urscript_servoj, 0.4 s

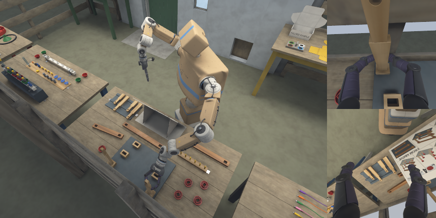R joints 127 24 -103 106 -84 32 79, 360 -194 1191, 0 0 -100, 0 100 0, 126, tips 0 -74 146, 0 74 147. L joints 80 58 -111 73 -21 -40 -140, 571 606 1008, 66 51 -55, 61 -79 0, 28, tips 0 23 145, 0 -22 146. Torso joints 617. Base. Camera 548 960 2200, -17 -59 -79, -95 32 -4
servoj([2.2126, 0.4230, -1.7996, 1.8459, -1.4598, 0.5657, 1.3873]) # right
rq_move(0) # right
set_thumb([0.000, -0.074, 0.146]) # right
set_index([0.000, 0.074, 0.147]) # right
servoj([1.4037, 1.0130, -1.9327, 1.2760, -0.3692, -0.7064, -2.4391]) # left
rq_move(198) # left
set_thumb([0.000, 0.023, 0.145]) # left
set_index([0.000, -0.022, 0.146]) # left
set_torso([0.617])
set_base([0.000, 0.000, 0.0000])

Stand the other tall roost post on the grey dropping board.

servoj([2.2128, 0.4238, -1.7996, 1.8465, -1.4599, 0.5657, 1.3872]) # right
servoj([1.4037, 1.0138, -1.9331, 1.2772, -0.3693, -0.7069, -2.4390]) # left
rq_move(160) # left
set_thumb([0.000, 0.033, 0.145]) # left
set_index([0.000, -0.032, 0.146]) # left
set_base([0.000, 0.000, 0.0004])
